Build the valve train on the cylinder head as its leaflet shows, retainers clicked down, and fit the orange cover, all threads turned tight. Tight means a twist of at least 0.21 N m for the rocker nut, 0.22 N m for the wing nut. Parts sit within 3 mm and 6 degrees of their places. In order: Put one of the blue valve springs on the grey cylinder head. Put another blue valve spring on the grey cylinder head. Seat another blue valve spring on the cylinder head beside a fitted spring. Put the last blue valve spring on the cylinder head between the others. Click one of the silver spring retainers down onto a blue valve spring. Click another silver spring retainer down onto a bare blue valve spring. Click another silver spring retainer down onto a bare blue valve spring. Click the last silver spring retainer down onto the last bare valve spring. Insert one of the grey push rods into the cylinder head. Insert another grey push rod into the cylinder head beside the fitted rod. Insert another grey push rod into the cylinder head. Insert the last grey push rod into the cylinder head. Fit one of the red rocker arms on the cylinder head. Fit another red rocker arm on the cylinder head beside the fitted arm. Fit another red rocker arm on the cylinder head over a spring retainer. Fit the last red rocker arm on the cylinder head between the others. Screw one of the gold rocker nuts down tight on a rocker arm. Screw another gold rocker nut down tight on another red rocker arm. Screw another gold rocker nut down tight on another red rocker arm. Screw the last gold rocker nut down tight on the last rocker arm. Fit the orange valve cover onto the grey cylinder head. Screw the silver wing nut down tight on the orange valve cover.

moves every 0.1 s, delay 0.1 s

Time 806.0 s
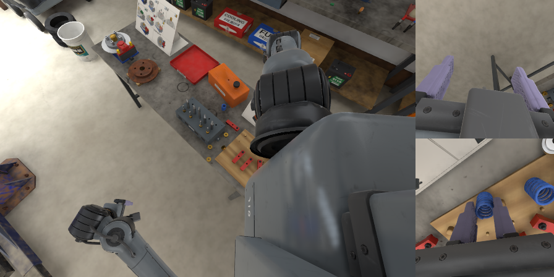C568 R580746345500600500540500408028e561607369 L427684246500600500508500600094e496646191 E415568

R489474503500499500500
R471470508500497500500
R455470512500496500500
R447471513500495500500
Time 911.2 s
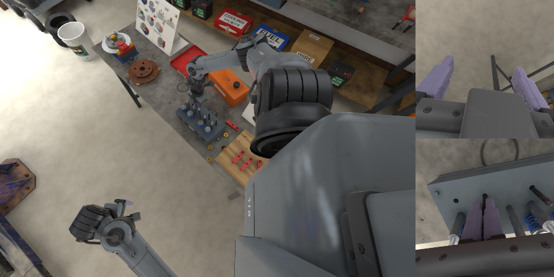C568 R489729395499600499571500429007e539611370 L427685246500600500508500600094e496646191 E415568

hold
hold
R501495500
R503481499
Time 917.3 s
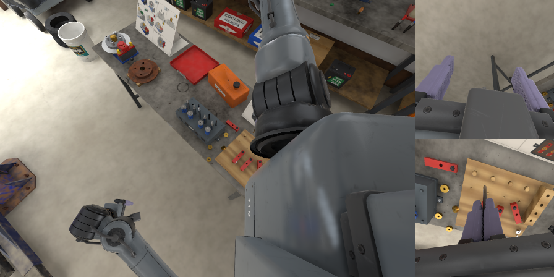C568 R562705355499600499595500468007e542569381 L427685246500600500508500600094e496646191 E415568

R445492522500509500500
R445492520500510500500
R446493522499510500500
R449493528499510500500
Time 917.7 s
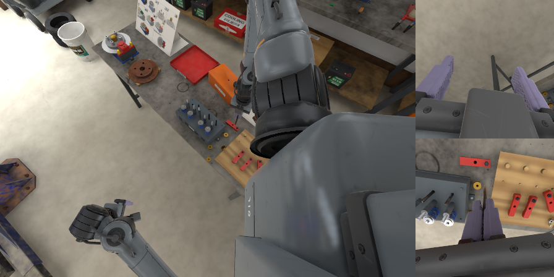C568 R537702365499600499589500454007e533558381 L427685246500600500508500600094e496646191 E415568

R450492533500509500500
R450492535500509501500
R451494535500509501500
R451495535500508500500e501511502
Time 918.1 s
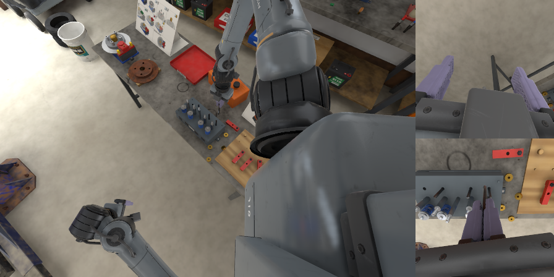C568 R515698380498600498581500442007e532554380 L427685246500600500508500600094e496646191 E415568

R451496535500507500500e504520503
R452498535500507500500e512532504
R456502532500506500500e524556502
R465507527501504500500e527574496
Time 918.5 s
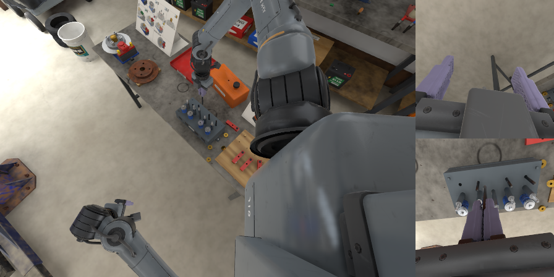C568 R493697396498600498574500433007e535564381 L427685246500600500508500600094e496646191 E415568

R470512520500503500500e513578488
R478517514500502500500e497565485
R482521509500501500500
R489517506
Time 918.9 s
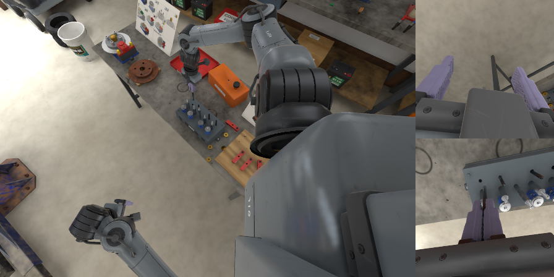C568 R481703404497600497571500429007e541595377 L427685246500600500508500600094e496646191 E415568

R495508503
R500503502
R500501500
hold
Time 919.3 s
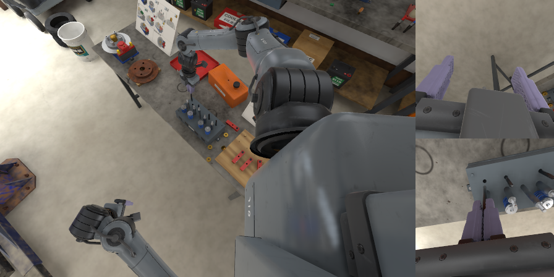C568 R479707405497600497571500429007e537601375 L427685246500600500508500600094e496646191 E415568

hold
R501512500
R501523501
R500525499
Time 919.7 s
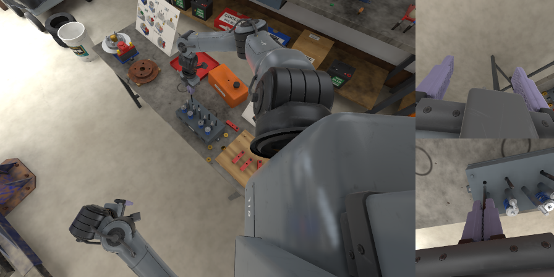C568 R480710405498600497571500429007e536603374 L427685246500600500508500600094e496646191 E415568

R499522501
R500524501
R500528500
R500526500
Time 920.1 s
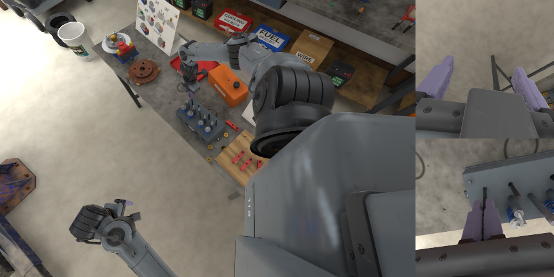C568 R480721405498600497571500429007e531610370 L427685246500600500508500600094e496646191 E415568

R500521500
R500513500
R500507500
hold
